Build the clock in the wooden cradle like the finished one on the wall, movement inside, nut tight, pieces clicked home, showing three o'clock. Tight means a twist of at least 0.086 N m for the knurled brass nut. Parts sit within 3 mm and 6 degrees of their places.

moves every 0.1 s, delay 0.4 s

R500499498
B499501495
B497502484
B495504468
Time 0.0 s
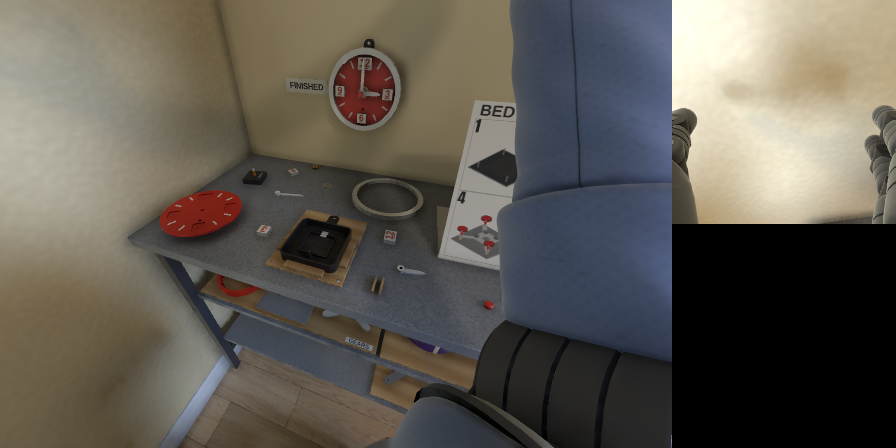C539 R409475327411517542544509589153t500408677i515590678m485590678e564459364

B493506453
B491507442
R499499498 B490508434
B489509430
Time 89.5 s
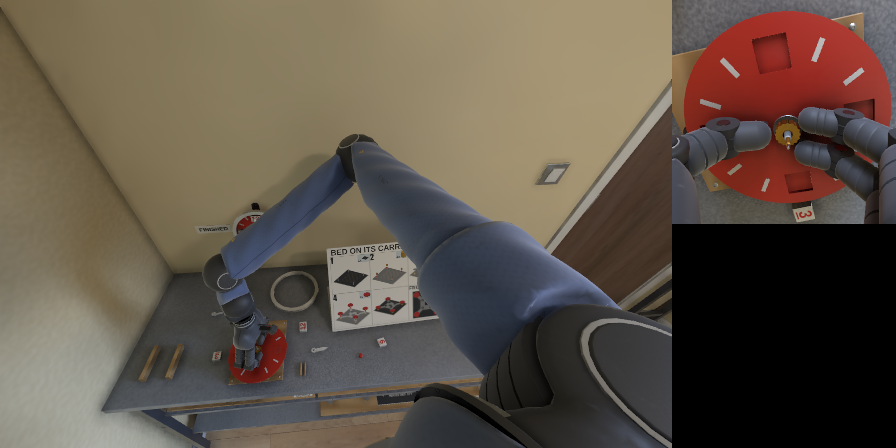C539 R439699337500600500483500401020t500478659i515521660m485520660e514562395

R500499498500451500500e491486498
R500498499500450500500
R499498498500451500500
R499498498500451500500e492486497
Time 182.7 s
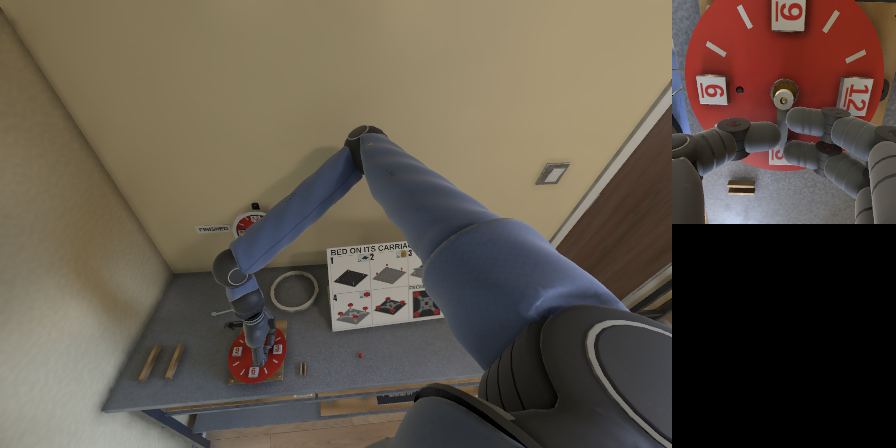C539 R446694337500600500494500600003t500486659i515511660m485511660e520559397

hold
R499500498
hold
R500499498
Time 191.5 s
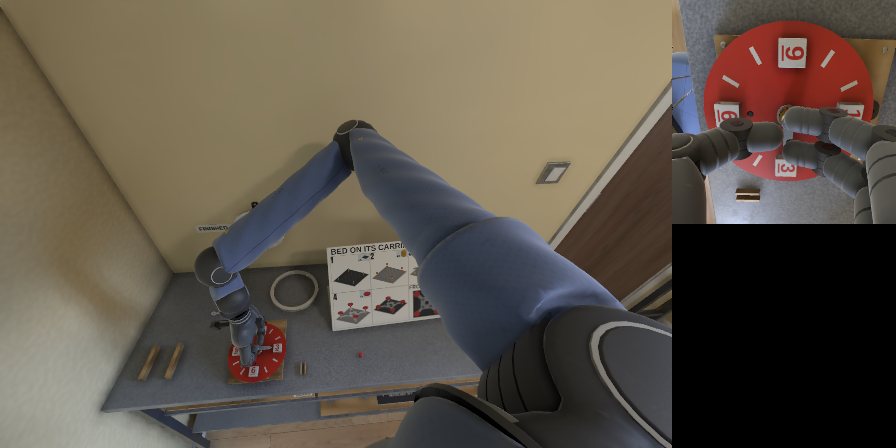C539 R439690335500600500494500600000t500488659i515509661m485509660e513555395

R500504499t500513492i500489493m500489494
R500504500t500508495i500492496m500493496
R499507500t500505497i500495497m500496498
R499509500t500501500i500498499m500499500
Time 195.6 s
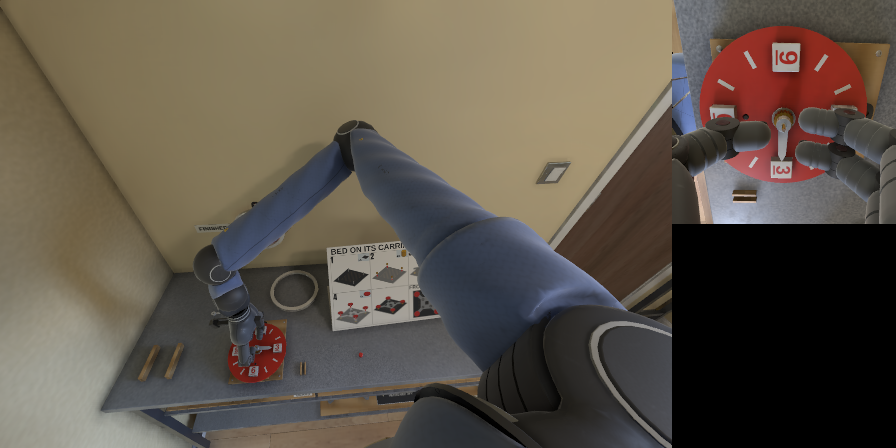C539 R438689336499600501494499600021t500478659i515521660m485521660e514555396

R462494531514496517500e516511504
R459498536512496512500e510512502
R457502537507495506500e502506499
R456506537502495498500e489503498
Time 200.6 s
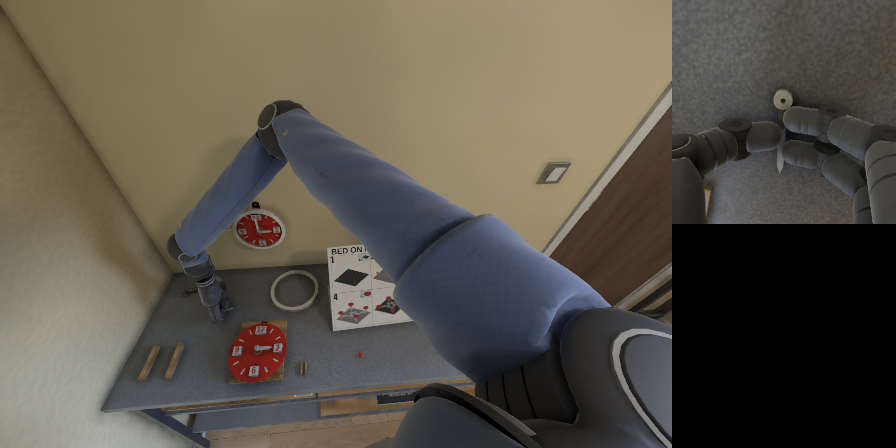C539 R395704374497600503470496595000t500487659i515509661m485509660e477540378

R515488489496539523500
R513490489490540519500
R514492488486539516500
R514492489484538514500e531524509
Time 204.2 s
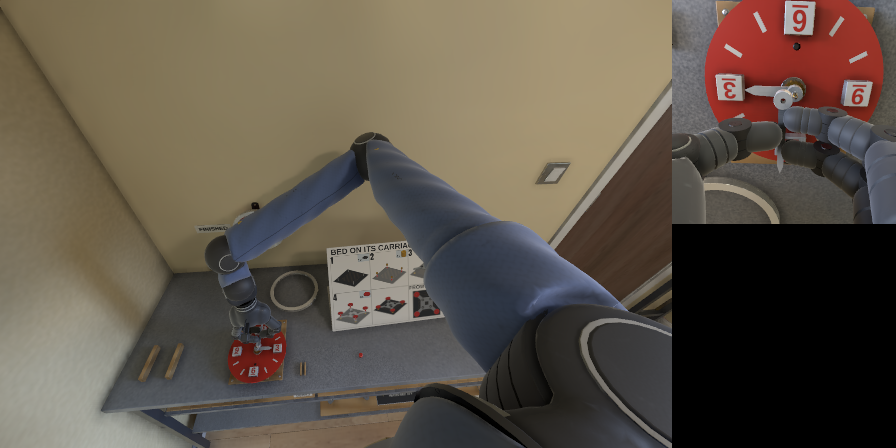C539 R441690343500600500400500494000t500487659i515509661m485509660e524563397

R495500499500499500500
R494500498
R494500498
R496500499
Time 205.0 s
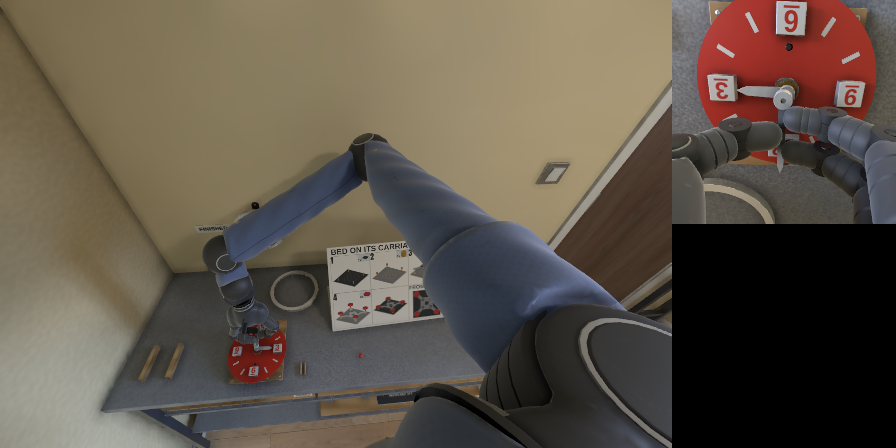C539 R438690343500600499400500493000t500487659i515509661m485509660e522564397

hold
hold
R500499499
R500499500
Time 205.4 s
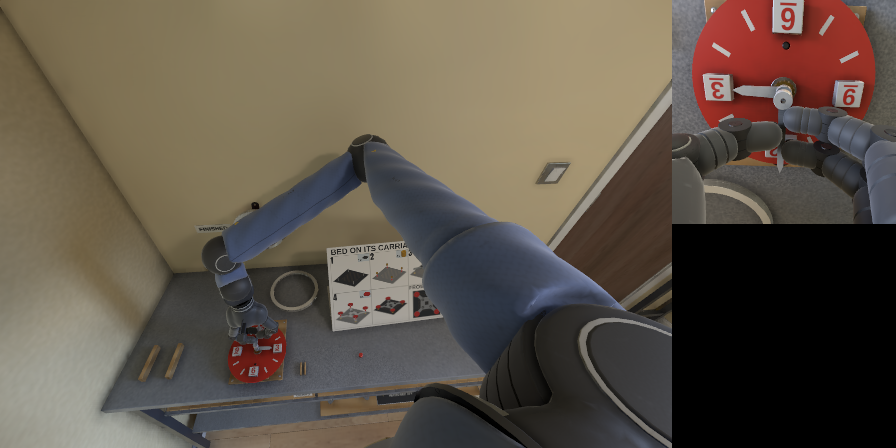C539 R438691343500600499400500493000t500487659i515509661m485509660e522565397

R500500500
hold
hold
hold
R500499498
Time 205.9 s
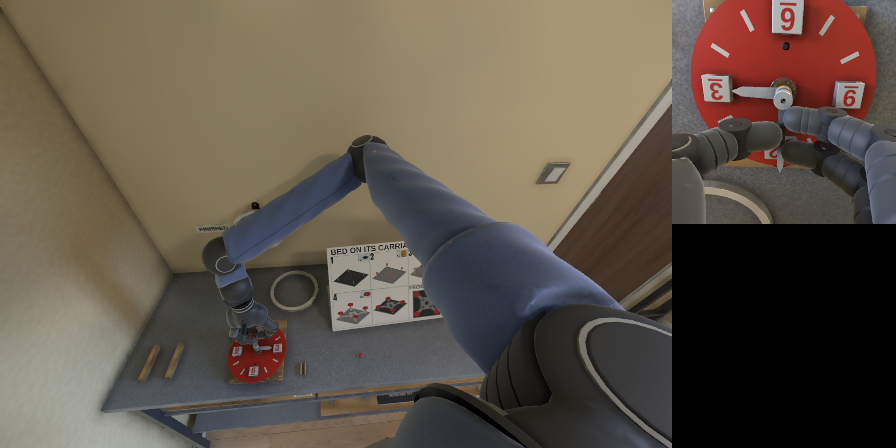C539 R438691343500600499400500493000t500487659i515509661m485509660e522565397

R500499499
hold
R500500500500501500500
R499500499
hold
R498499499
R499499498
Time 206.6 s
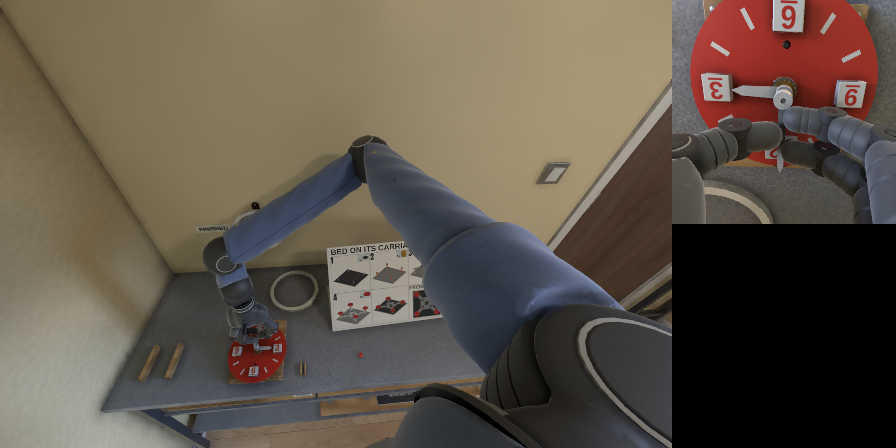C539 R438692343500600499400500493000t500487659i515509661m485509660e522565397

Re498498500
R500499498
R500499498
R501500498
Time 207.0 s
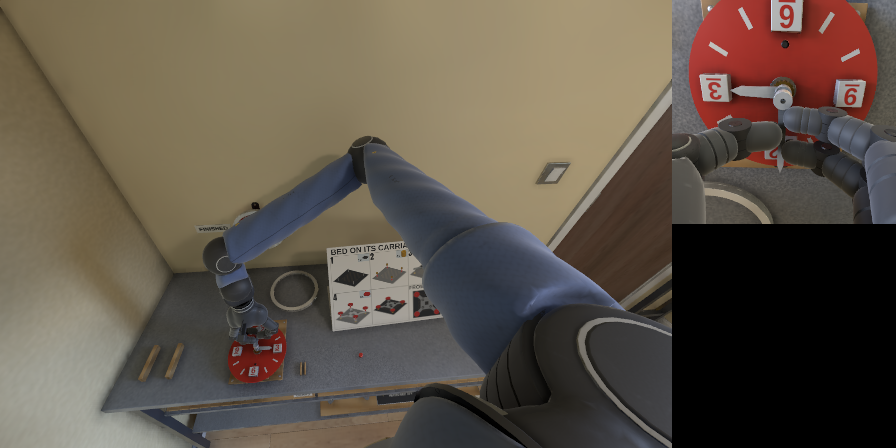C539 R438692343500600499400500494000t500487659i515509660m485509660e522565397

R501500499
hold
R500499500
hold
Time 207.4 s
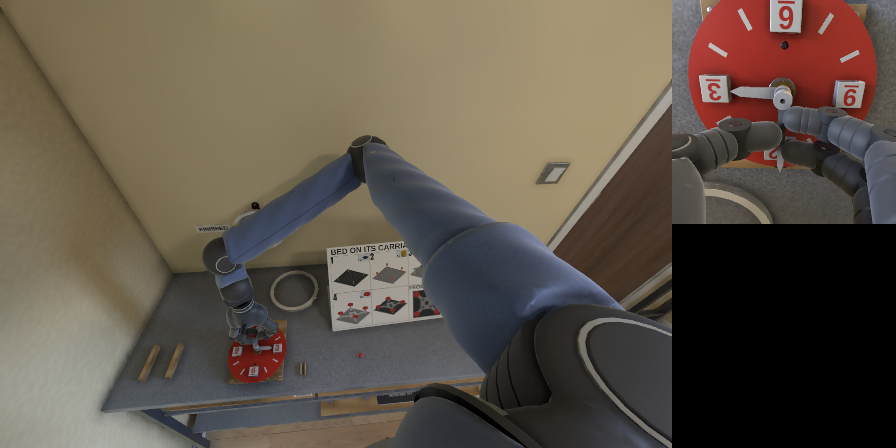C539 R438692343500600499400500494000t500487659i515509661m485509660e522565397

R499499500
R499500499
hold
hold
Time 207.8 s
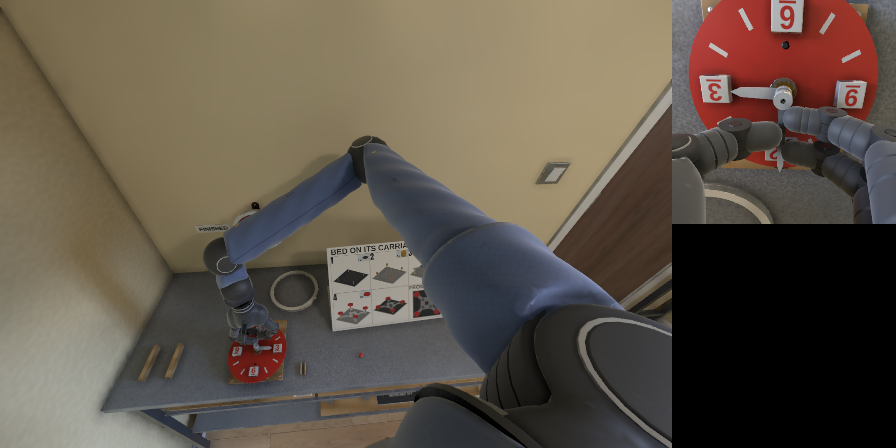C539 R438692343500600499400500494000t500487659i515509661m485509660e522565397

hold
R500499498
hold
hold
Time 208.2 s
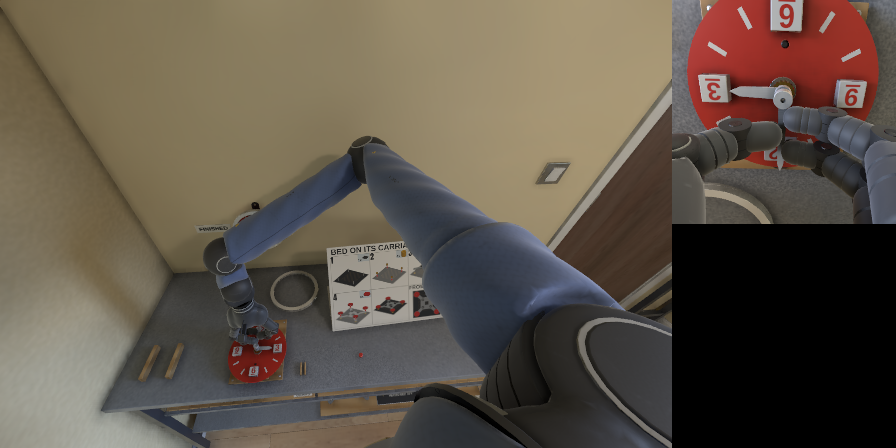C539 R438692343500600499400500494000t500487659i515509661m485509660e522565397

hold
R499500499
R499501499
R500501499
R500501498
R500501498
R500501499
hold
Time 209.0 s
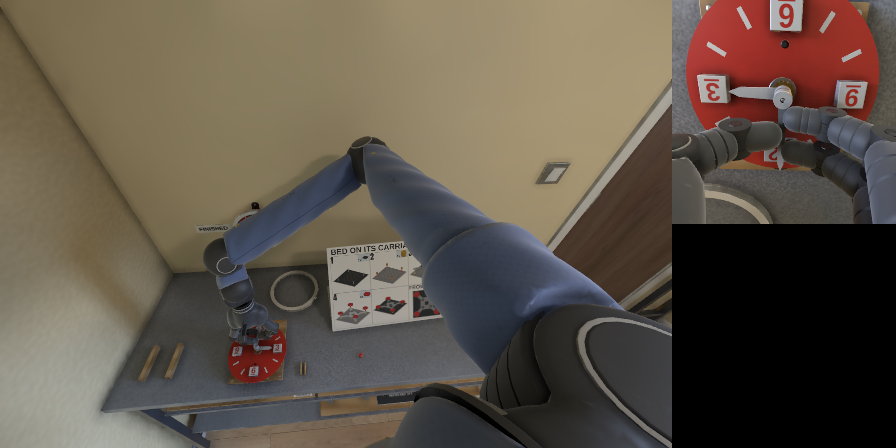C539 R438693343500600499400500494000t500487659i515509661m485509660e522566397

hold
R500500499t500503498i500497498m500500499
Rt500501500i500499500m500500499
R499501499t500499500i500501500m500501500
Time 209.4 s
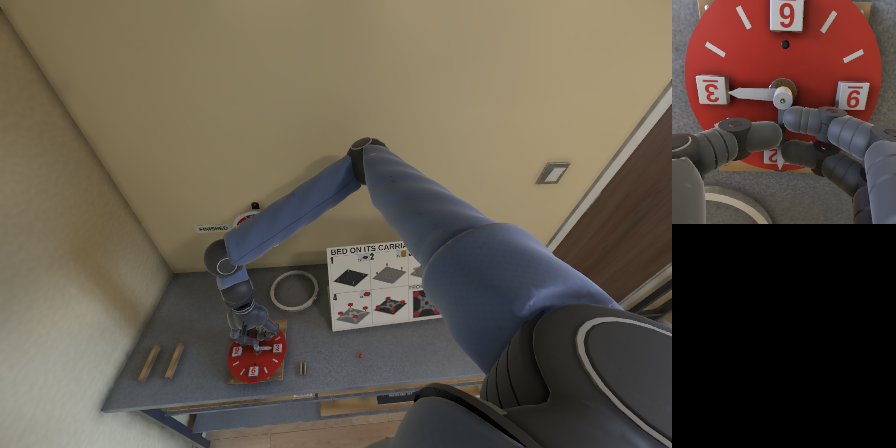C539 R438694343500600499400500494000t500487659i515509661m485509660e522566397

Rt500497500i500502500m500502500
Rt500496500i500504500m500504501
Rt500495500i500505500m500505500
R500497498t500494500i500509500m500509500
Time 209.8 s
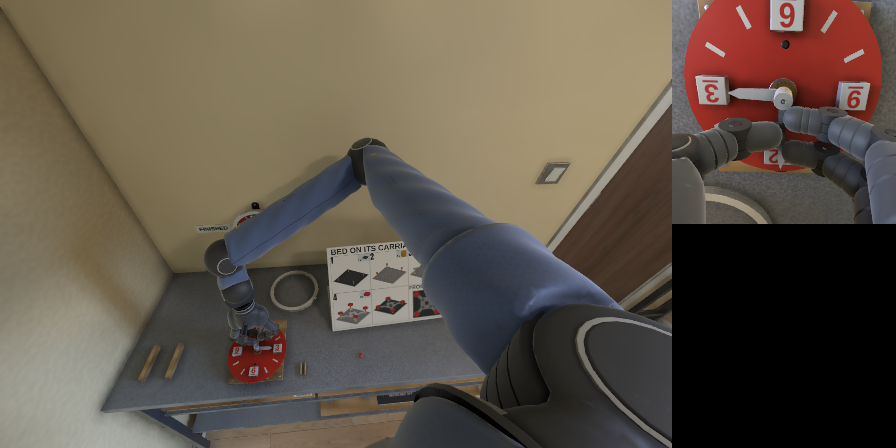C539 R438694343500600499400500494000t500487659i515509660m485509660e522567397

R500495498
R500493499
R499492498
R498492495
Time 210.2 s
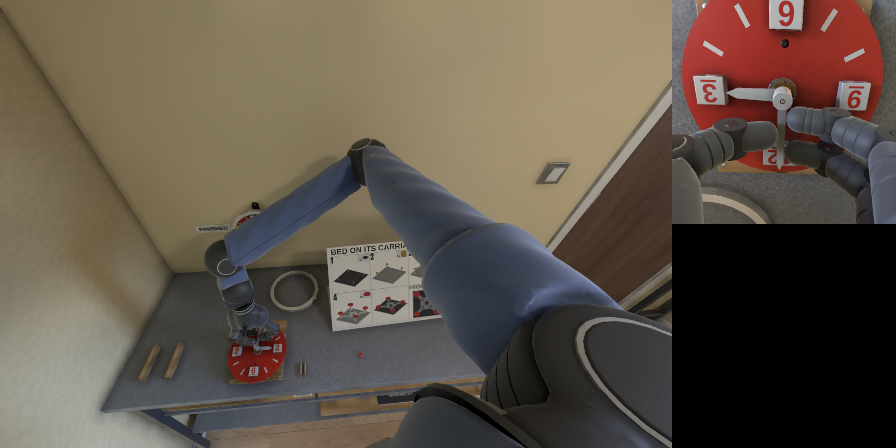C539 R438694343500600499400500494007t500483659i515512660m485513660e522567397

R498494491e492495498
R497496486e490496498
R496497484501500500500e490500498
R497499486e492503498
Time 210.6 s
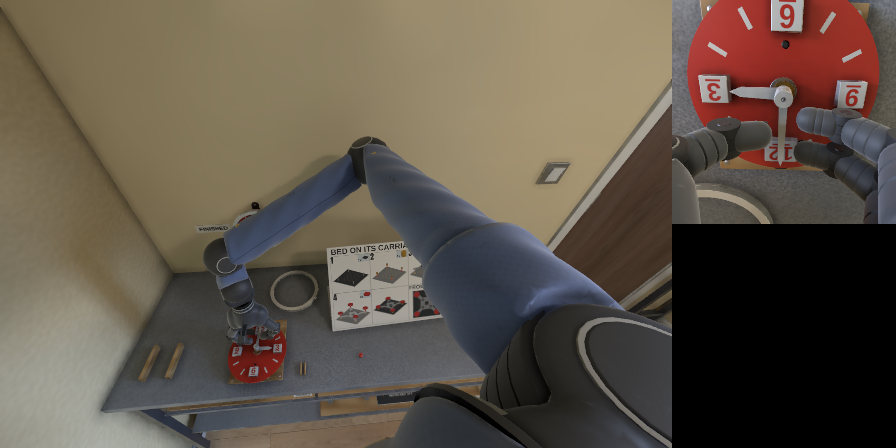C539 R438692343500600499400500494019t500479659i515519660m485519660e522566397

R498499490e495505498
R499499494e498503499
Re501502500
hold
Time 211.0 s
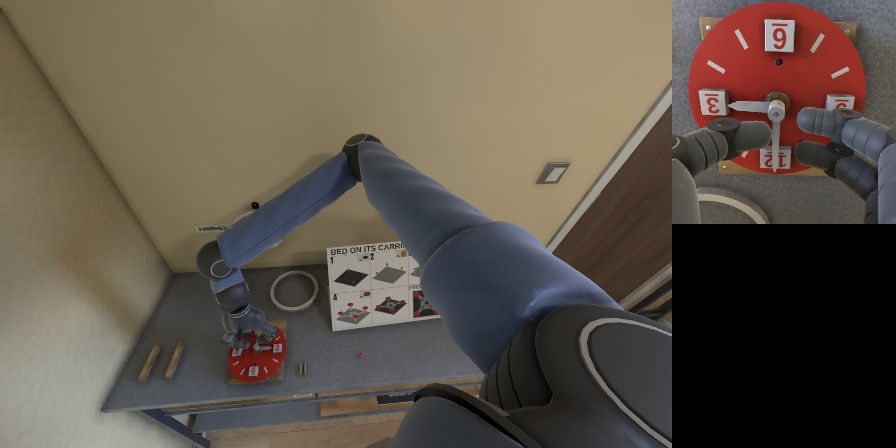C539 R437690338500600500400500494019t500478659i515520660m485520660e518564396

hold
R500501499500500499500
R500503499
R500503499
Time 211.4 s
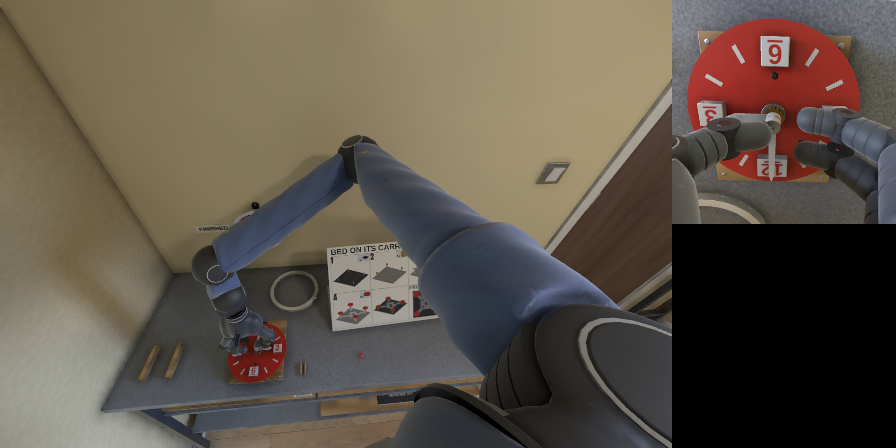C539 R436690336500600500400500494019t500478659i515520660m485520660e516565396

R500503499
R500506499
R499509499t500500501
R499512499
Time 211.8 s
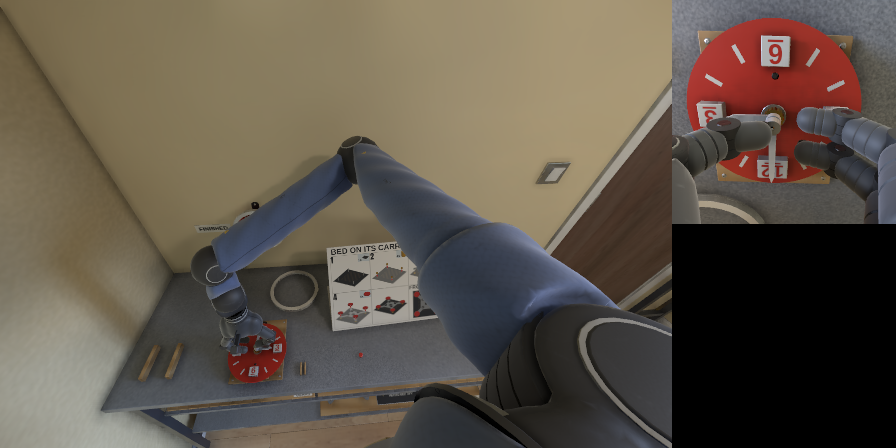C539 R436691336500600500400500494019t500478659i515520660m485520660e515565396

R498513499t500499504
R497514499
R497515499
Rt500499508
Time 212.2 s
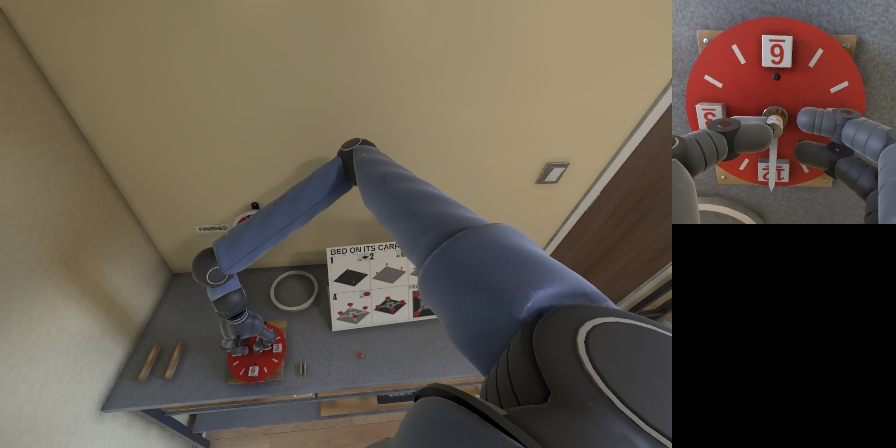C539 R436692336501600500400501494018t500480656i515520660m485520660e515566396

R496512499t500498510
R496506499t500498512
R496500499t500497513
R497496499
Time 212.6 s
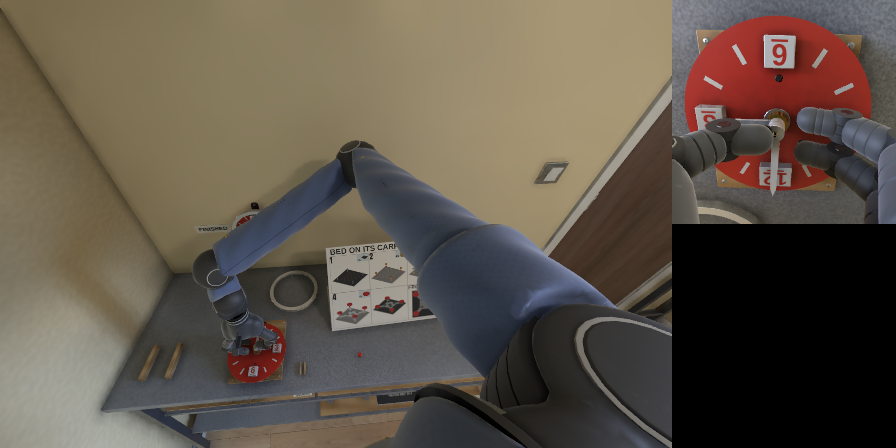C539 R436694337501600500400501494017t500480652i515520660m485520660e514568396

R498494499t500497510e505494502
R499495499t500497508
R500497498t500497505
R501499498t500497502
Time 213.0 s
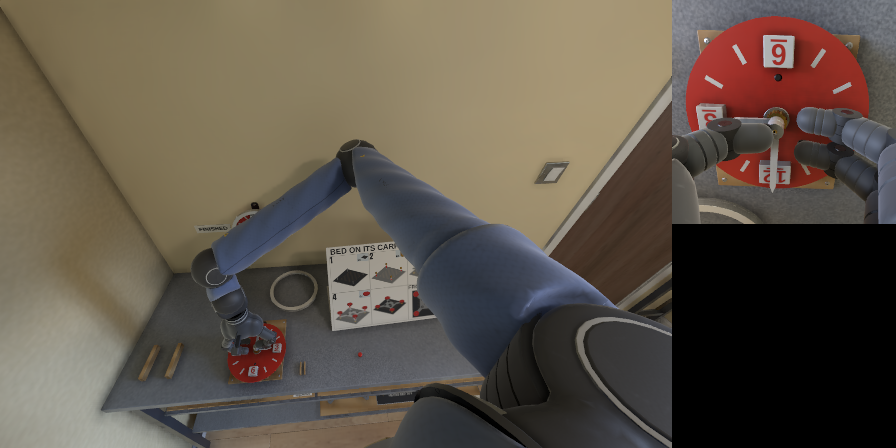C539 R436693337501600500400501494018t500480656i515520660m485520660e514567396

Rt500497500
Rt500497499
Rt500498498
Rt500499498
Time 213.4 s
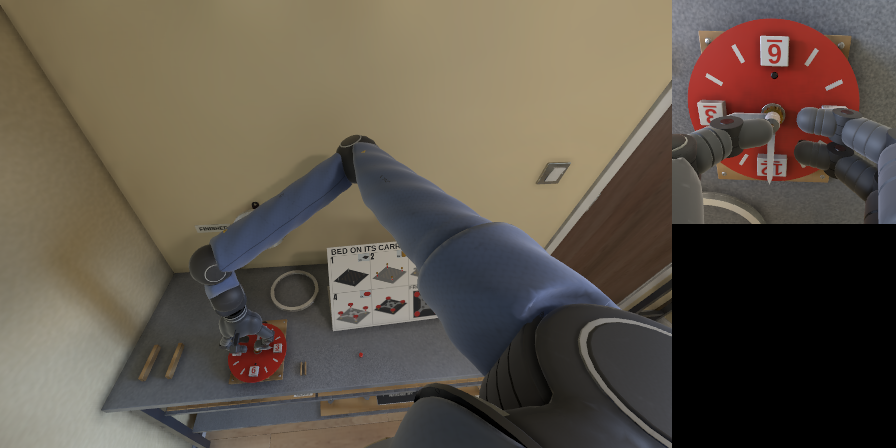C539 R436690336501600500400501494019t500479664i515520660m485520660e515564396

R499499499t500501497
R499497499500500501500t500499497i500503500m500503500
R500494499501500502500t500499497
R505490499504500506500m500502500
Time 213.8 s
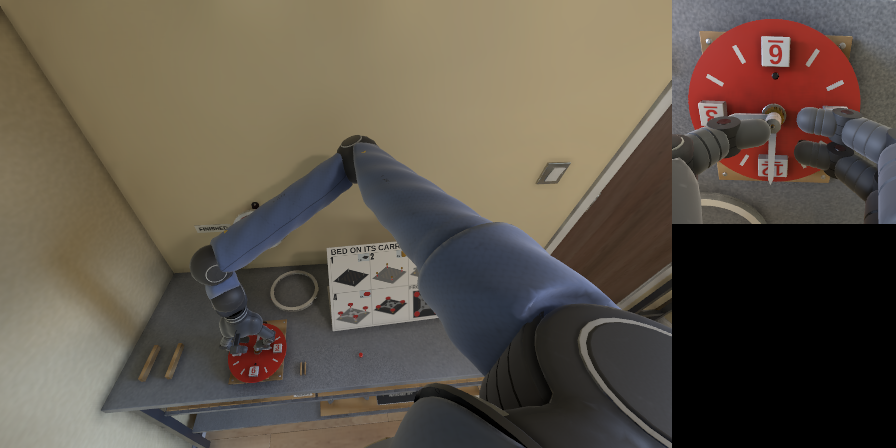C539 R436690336501600500400501494021t500477663i515520660m485520660e515564396

R513484498508500511500
R527482500511500514500
R542483503513500515500
R554488507512500511500e560498508
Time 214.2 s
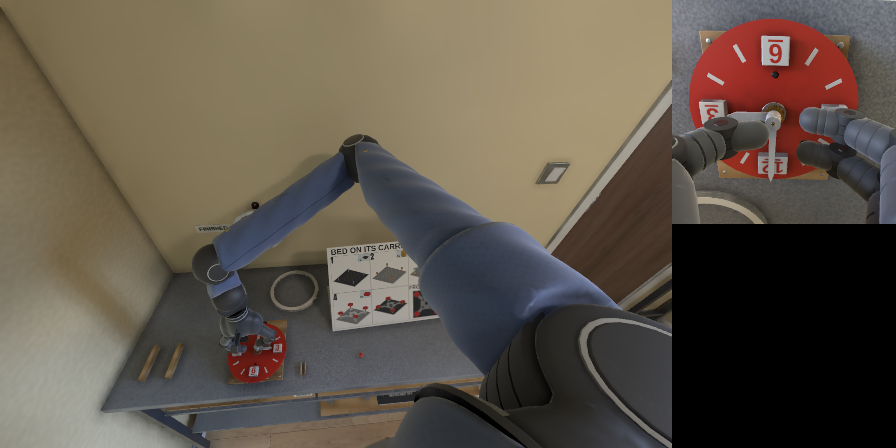C539 R437689336498600501400498494024t500476659i515522661m485522660e517564396

R559493510507500504500e561496503
R560498513501500496500e563492502
R560501514496500490500
R559504513493501488500
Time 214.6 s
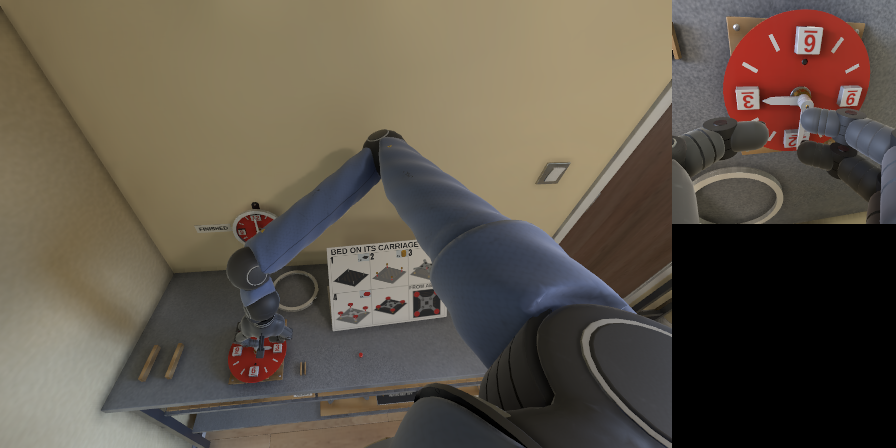C539 R450682338478596517402479492024t500476659i515522661m485522660e532562399

R560506510493501489500e564495493
R560509504492500491500e565498488
R560511498491500491500e564502487
R558515490491500492500e558507485
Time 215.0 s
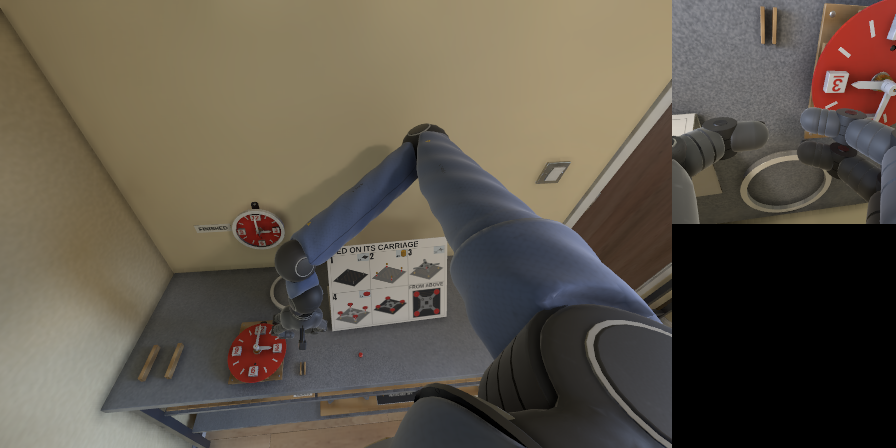C539 R475681344484597517401485492024t500476659i515522661m485522660e557559400

R553518482493500495500e553510483
R544521478496500497500
R534524479
R522521484
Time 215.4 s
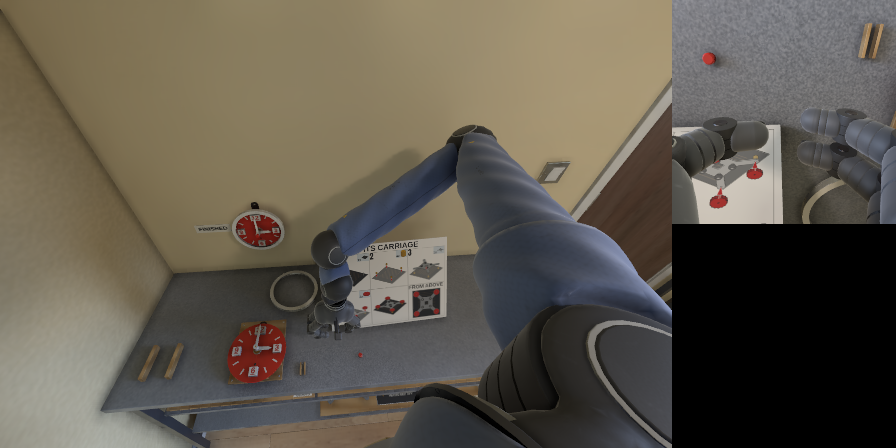C539 R501686345497600505400497493024t500476659i515522661m485522660e583558396

R511514490
R504507495
R501502498
hold
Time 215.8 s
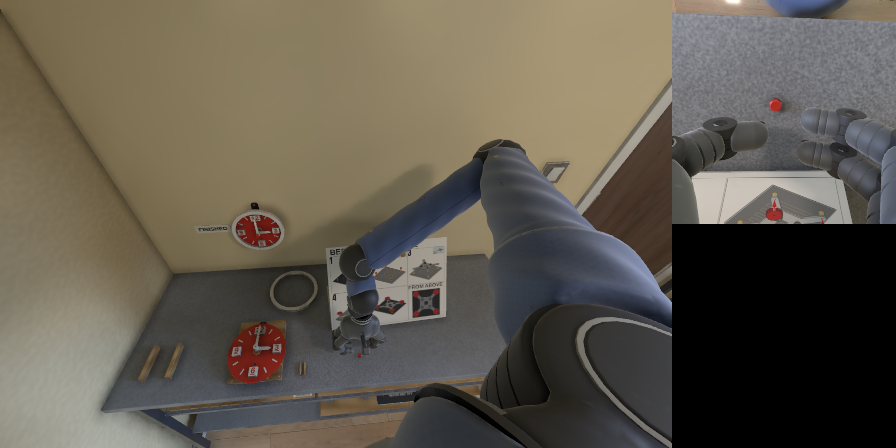C539 R519697337500600500400500493024t500476659i515522661m485522660e600565390

hold
hold
R499504499
R499510499
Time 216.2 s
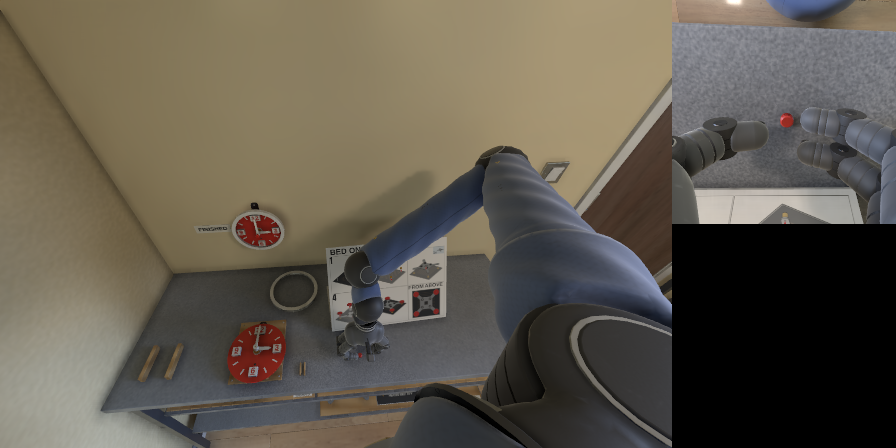C539 R521700336500600500400500493024t500476659i515522661m485522660e603568389

R499514499
R499514500
R500511499
R500507499
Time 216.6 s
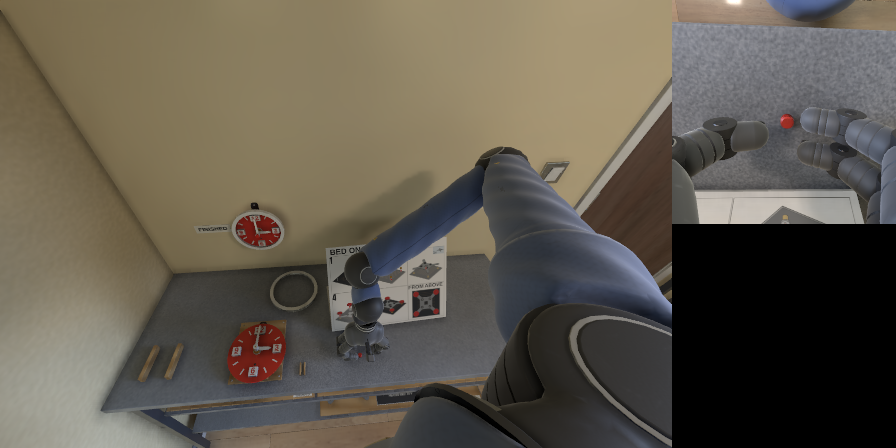C539 R521700336500600500400500493024t500476659i515522661m485522660e603569389

hold
hold
R501501499t500505501i500496501m500497501
R501500499m500496501
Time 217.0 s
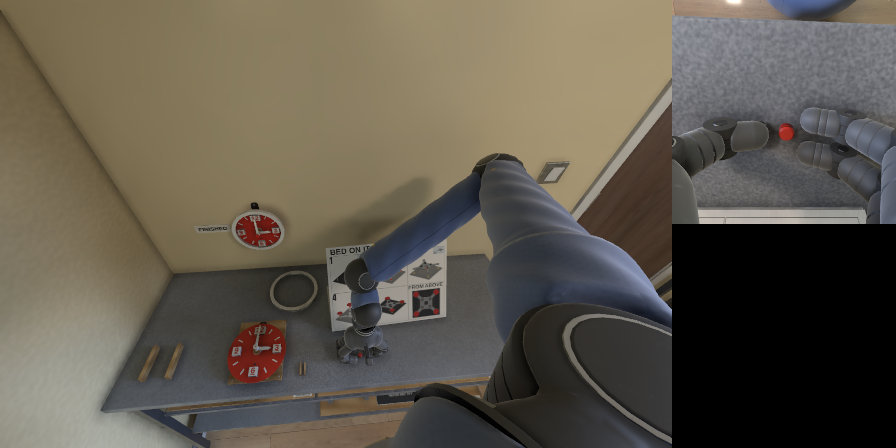C539 R521707336500600500400500493024t500476658i515522660m485522660e603573388

Rt500505500i500495500m500495500
Rt500504500i500495500m500495500
R500500499i500495500m500495500
Rt500503500i500496500m500496500
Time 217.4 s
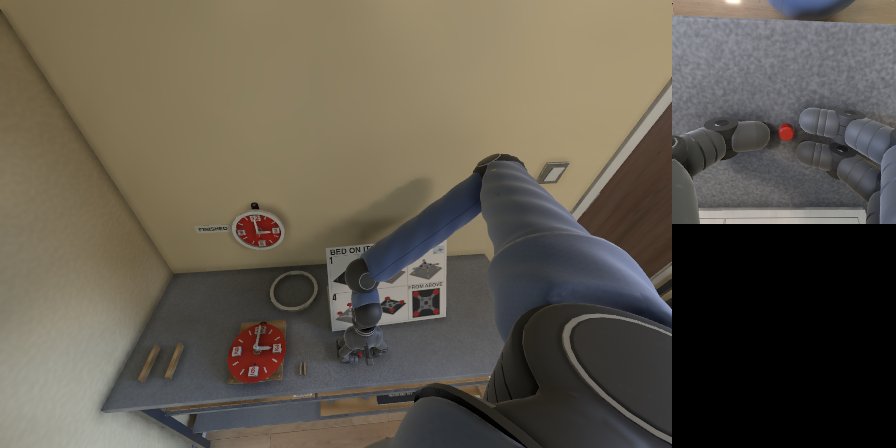C539 R521707336500600500400500493020t500478658i515520660m485521660e603573388

Rt500503500i500496500m500496500
Rt500503500i500496500m500496500
Rt500504501i500496501m500496501
Ri500496501m500496501
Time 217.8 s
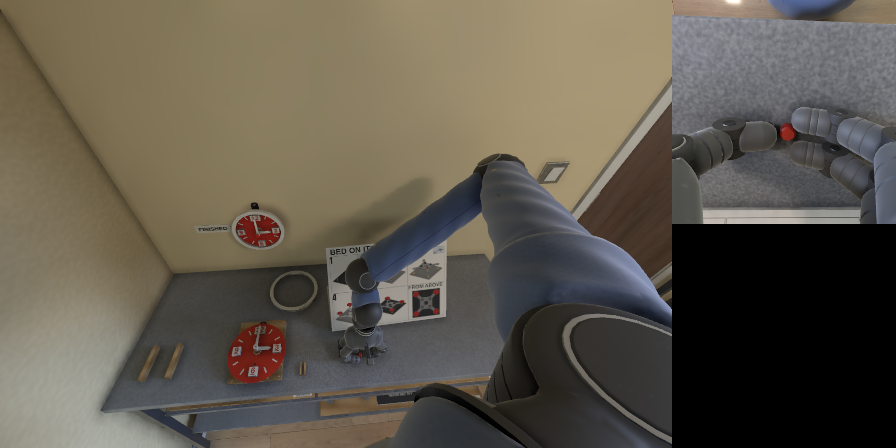C539 R521707336500600500400500493010t500483658i515515660m485515660e603573388

Rt500501500i500496500m500496500
Rt500499499i500500499m500501499
hold
Rt500501500i500499500m500501500
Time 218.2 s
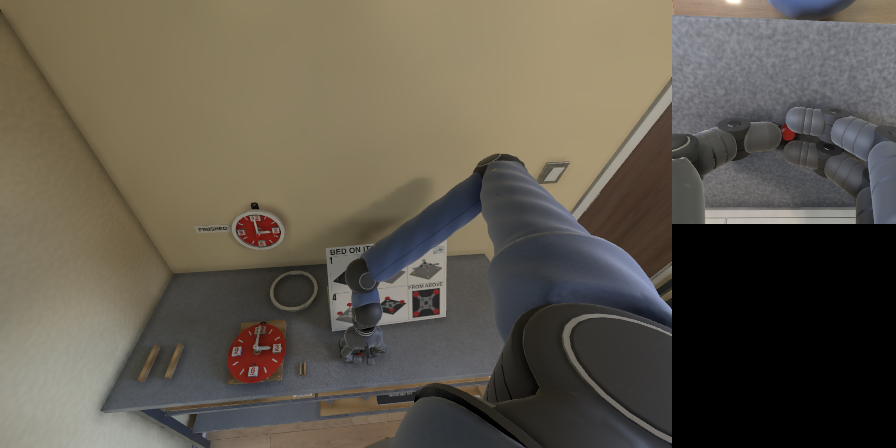C539 R521707336500600500400500493001t500487659i515510660m485510660e603573388

Rm500499500
R500498499
R500496499e505496499
R500493499e506493500
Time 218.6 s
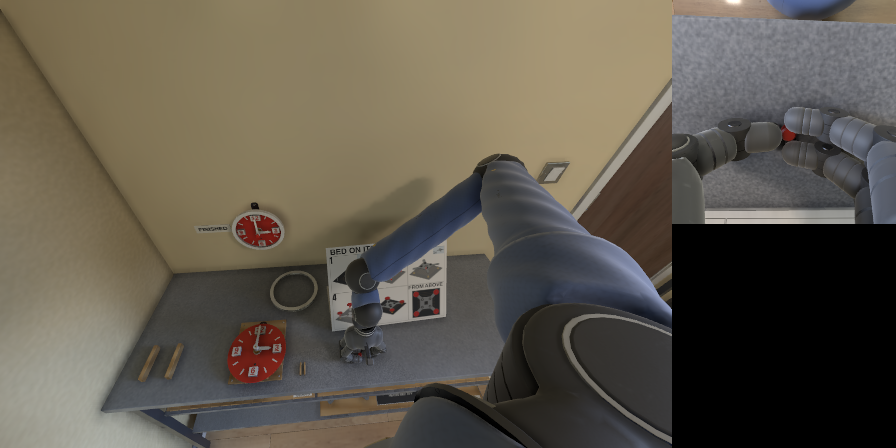C539 R521707336500600500400500493001t500487658i515510659m485510659e603573388

R499489499
R495483501
R489478504
R477472510
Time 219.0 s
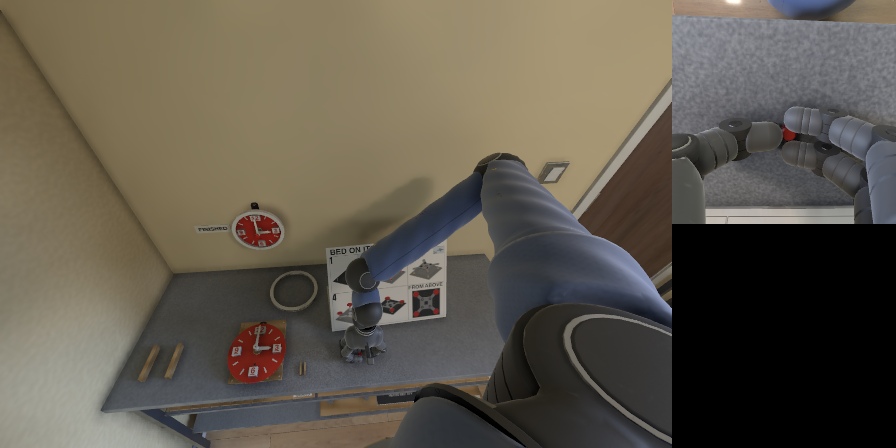C539 R521706336500600500400500493000t500487659i515509660m485509659e603572388

R465470515500500500500e473479512
R452472520502500501500e461480515
R445477519504500502500e454485515
R442482515508500505500e453491514
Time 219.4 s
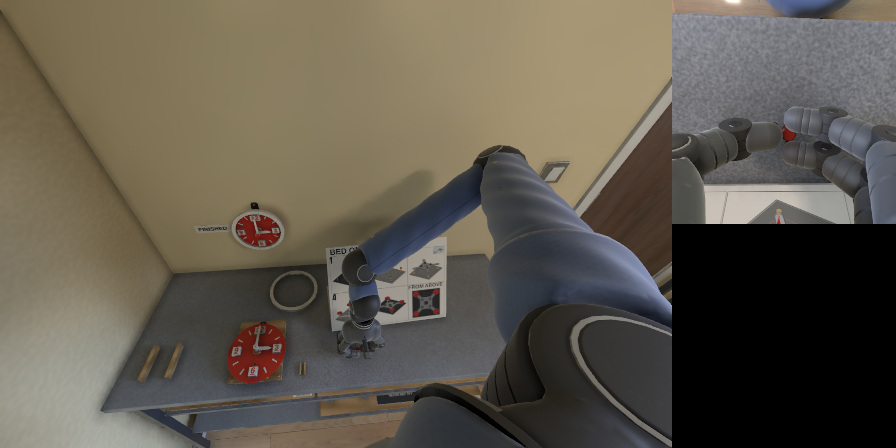C539 R518698338500600500400500493000t500487659i515509660m485509659e602568389

R439486512513500510500e453497510
R439490506516500514500e456505508
R438492501516500516500
R437496496512500515500
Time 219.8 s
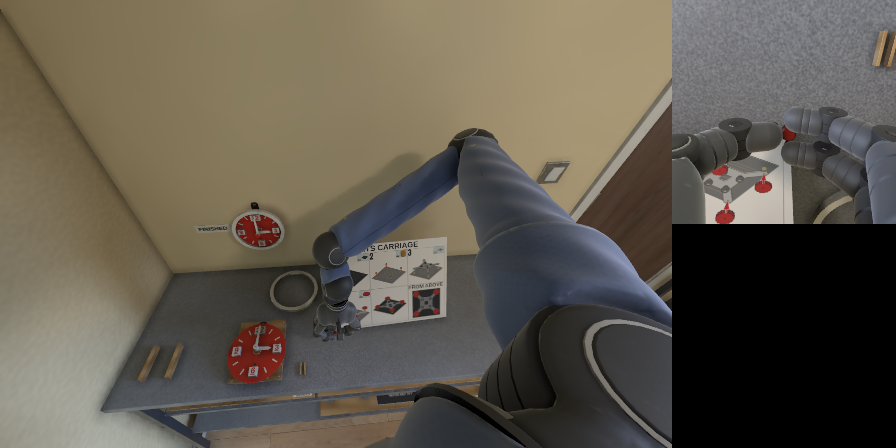C539 R501689345499600502400499493000t500487659i515509660m485509659e585560396

R437498492506499511500e457516501
R438501488498499503500e449507500
R439504486490499494500e443501498
R447508485486500488500e444497497
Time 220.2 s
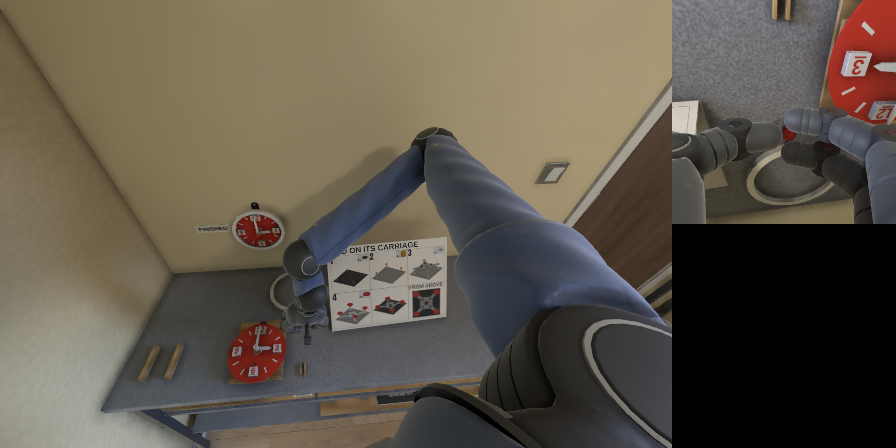C539 R471684349479595524402480491000t500487659i515509660m485509659e563561400

R459510487485500485500
R474509490487500485500
R486506494490500488500
R495503497495500494500
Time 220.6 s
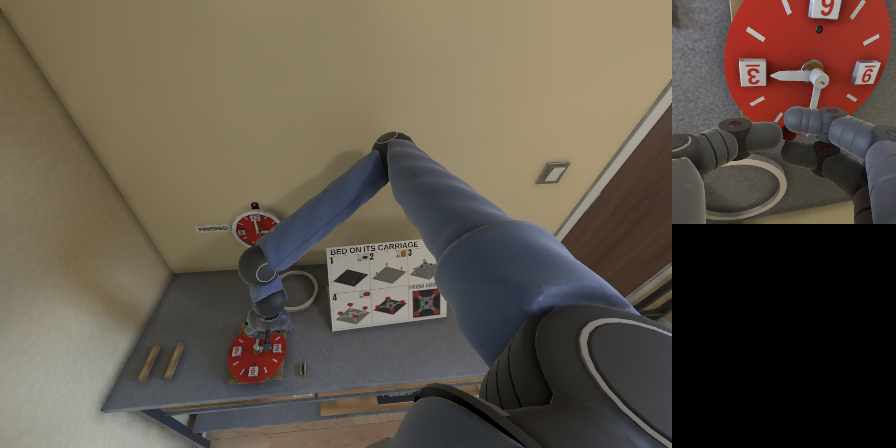C539 R445686344480596517402481492000t500487659i515509660m485509659e538564399

R499500499498500498500
hold
hold
R500499498
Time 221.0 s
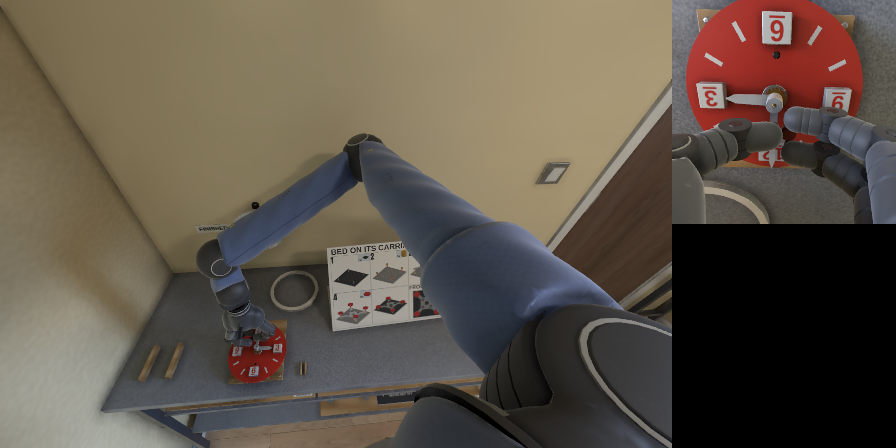C539 R437689340498600502400498494000t500487659i515509660m485509659e520564397

R502499496
R504499494
R505499493
R506499492
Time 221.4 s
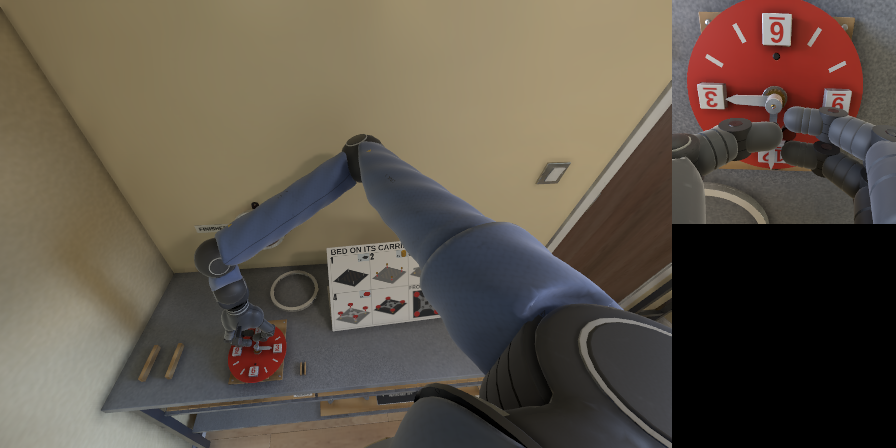C539 R436690340500600500400500494000t500487659i515509660m485509659e518564396

R506499492
R504500493
R503500495
R502500496
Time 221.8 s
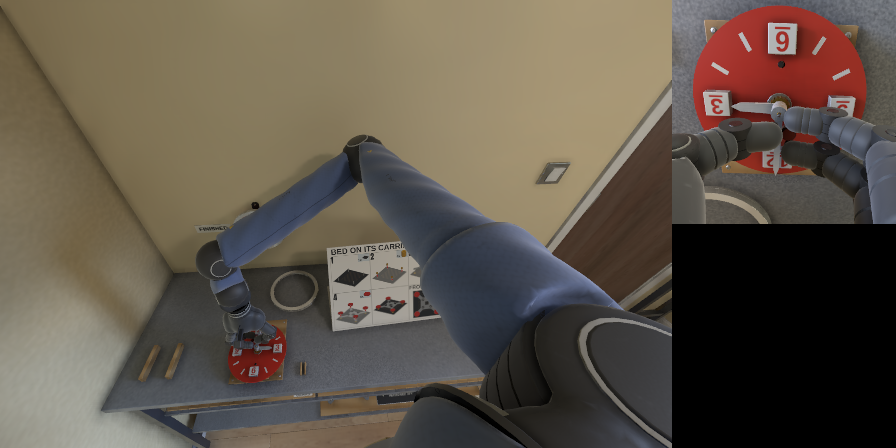C539 R438690338500600500400500494000t500487659i515509660m485509659e519564396

hold
hold
hold
R499499499
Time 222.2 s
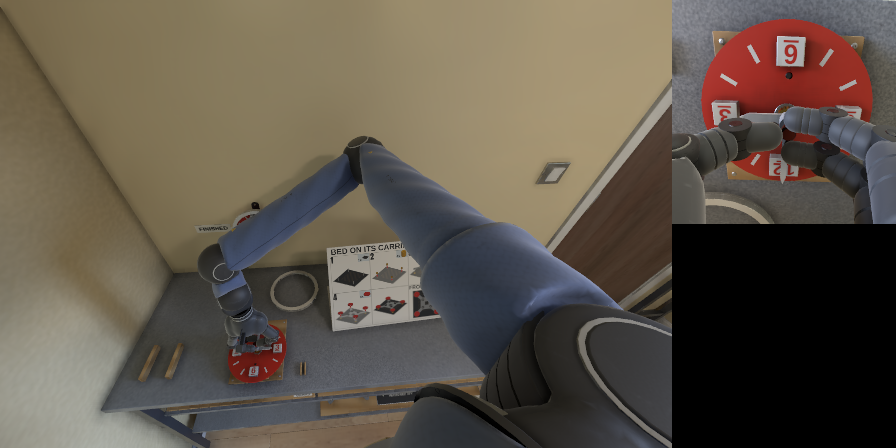C539 R440690336500600500400500494000t500487659i515509660m485509659e519565396

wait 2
R500500499
R500501499
hold
R500500499
R499501499
hold
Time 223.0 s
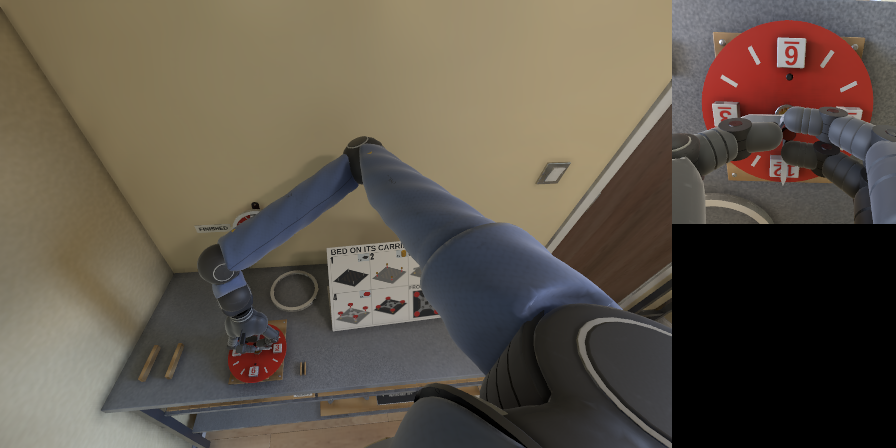C539 R440690336500600500400500494000t500487659i515509660m485509659e519566396

R500500499
hold
hold
hold
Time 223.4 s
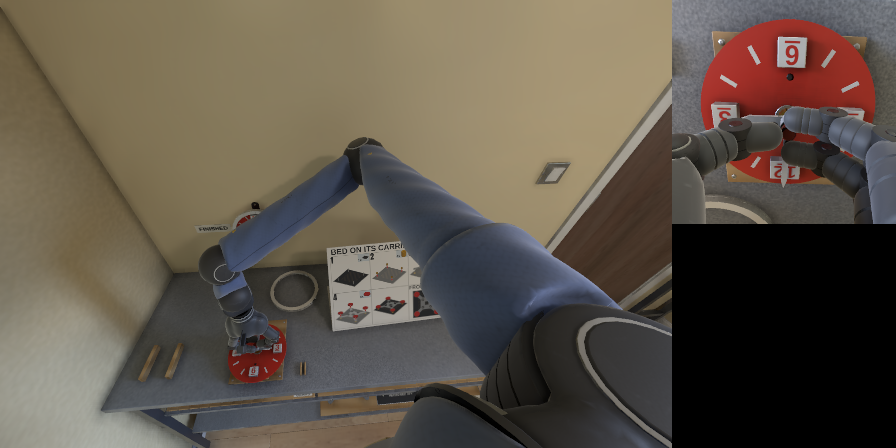C539 R440691336500600500400500494000t500487659i515509660m485509659e519566396

Ri500500499m500501501
R500500499t500496500i500505500m500506501
Rt500492500i500510500m500511501
Rt500491500i500511500m500511500
Ri500508500
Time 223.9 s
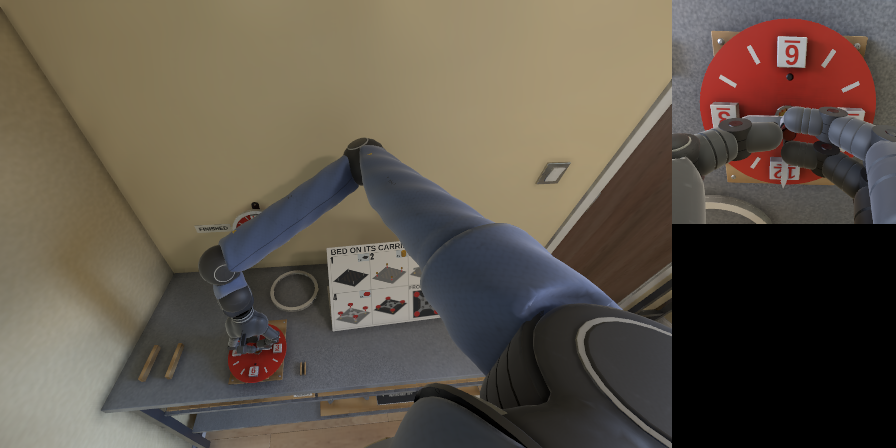C539 R440691336500600500400500494000t500487659i515509660m485509659e519566396

hold
R499497498
R499495498
R499493499
